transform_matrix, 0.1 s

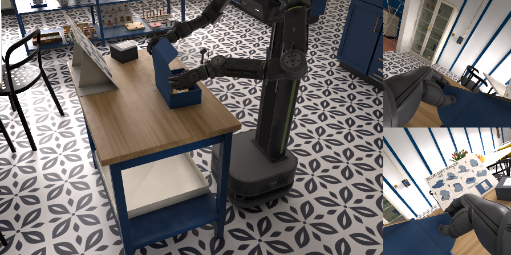R 554 -154 953, 62 68 -38, 74 -67 0, 16, tips 13 24 104, 18 51 105, 4 54 105, -11 53 103, -23 52 92. L 568 148 954, 56 -74 -38, -79 -61 1, 11, tips 12 -27 105, 18 -51 105, 3 -51 105, -11 -53 103, -23 -52 92. Base. Camera 1010 1379 1651, -32 -74 -59, -92 39 0
right matrix: 0.253 0.739 0.624 0.554 0.279 -0.674 0.684 -0.154 0.926 0.001 -0.377 0.953; gripper: 0.016; thumb: 0.013 0.024 0.104; index: 0.018 0.051 0.105; middle: 0.004 0.054 0.105; ring: -0.011 0.053 0.103; little: -0.023 0.052 0.092
left matrix: 0.236 -0.792 0.563 0.568 -0.295 -0.610 -0.735 0.148 0.926 0.007 -0.378 0.954; gripper: 0.011; thumb: 0.012 -0.027 0.105; index: 0.018 -0.051 0.105; middle: 0.003 -0.051 0.105; ring: -0.011 -0.053 0.103; little: -0.023 -0.052 0.092
base: 0.000 0.000 0.000

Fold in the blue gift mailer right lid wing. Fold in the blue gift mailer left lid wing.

right matrix: 0.253 0.739 0.624 0.554 0.279 -0.674 0.684 -0.153 0.926 0.001 -0.377 0.953; gripper: 0.009; thumb: 0.013 0.028 0.104; index: 0.018 0.046 0.105; middle: 0.004 0.050 0.105; ring: -0.011 0.054 0.102; little: -0.023 0.047 0.092
left matrix: 0.236 -0.792 0.563 0.568 -0.295 -0.610 -0.735 0.148 0.926 0.008 -0.378 0.954; gripper: 0.007; index: 0.018 -0.045 0.105; middle: 0.003 -0.046 0.105; ring: -0.011 -0.053 0.102; little: -0.023 -0.047 0.092
